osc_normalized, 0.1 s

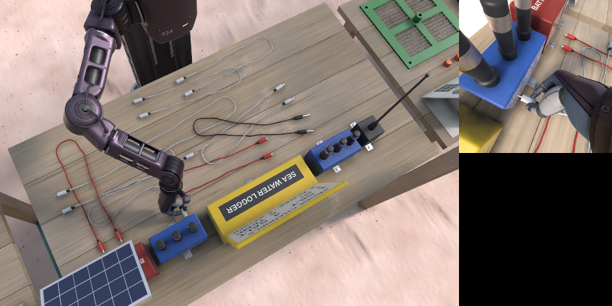R 600 -240 44, 37 40 -84, 1 -91 -42, 2, tips 13 29 104, 14 50 105, 5 38 53, -9 36 47, -18 35 43. Base. Camera 815 -268 1231, -25 20 -95, 49 87 6

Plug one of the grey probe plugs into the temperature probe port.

[0.020, 0.008, 0.000, 0.000, 0.000, 0.000, 1.00, 0.008, 0.052, -0.051, 0.017, -0.056, -0.056, 0.000, 0.000, 0.000, 0.000, 0.000, 0.000, 0.000, 0.000, 0.000, 0.000, 0.000, 0.000]
